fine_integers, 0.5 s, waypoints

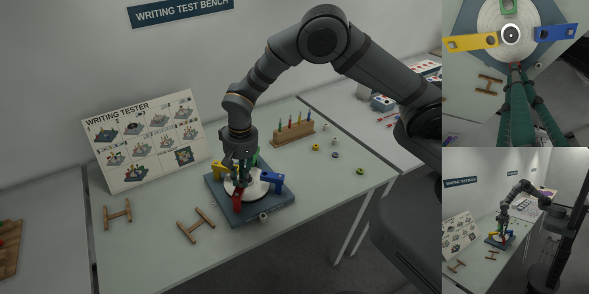R 485 299 134, -2 2 -100, -15 -99 -2, 22. Base. Camera -19 559 786, 70 -28 -66, -43 -90 -7
48497,29890,13411,-31150,2297,278,2175,0,0,0

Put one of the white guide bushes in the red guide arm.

48503,29996,12505,-31144,2292,264,1429,-2,-12,-1
